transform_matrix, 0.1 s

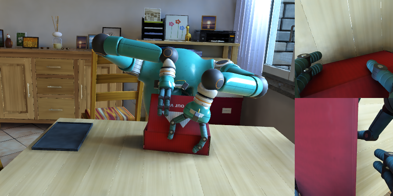R 575 -20 119, 47 0 -88, 88 2 47, 97, tips 0 -54 147, 12 60 147, -12 60 147. L 645 59 52, 2 -33 -94, -14 -93 33, 77, tips 0 49 146, 12 -45 146, -12 -45 146. Base. Camera 1553 61 422, -96 -14 -24, -15 99 3
right matrix: -0.023 0.883 0.469 0.575 1.000 0.023 0.005 -0.020 -0.007 0.469 -0.883 0.119; gripper: 0.097; thumb: 0.000 -0.054 0.147; index: 0.012 0.060 0.147; middle: -0.012 0.060 0.147
left matrix: 0.990 -0.141 0.022 0.645 -0.126 -0.935 -0.332 0.059 0.067 0.326 -0.943 0.052; gripper: 0.077; thumb: 0.000 0.049 0.146; index: 0.012 -0.045 0.146; middle: -0.012 -0.045 0.146
base: 0.000 0.000 0.000

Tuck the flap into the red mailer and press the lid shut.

right matrix: -0.022 0.854 0.520 0.536 1.000 0.023 0.005 -0.021 -0.008 0.520 -0.854 0.131; gripper: 0.102; thumb: 0.000 -0.060 0.146; middle: -0.012 0.059 0.147
left matrix: 0.989 -0.146 0.021 0.644 -0.131 -0.934 -0.333 0.059 0.068 0.327 -0.943 0.052; gripper: 0.076; thumb: 0.000 0.048 0.146
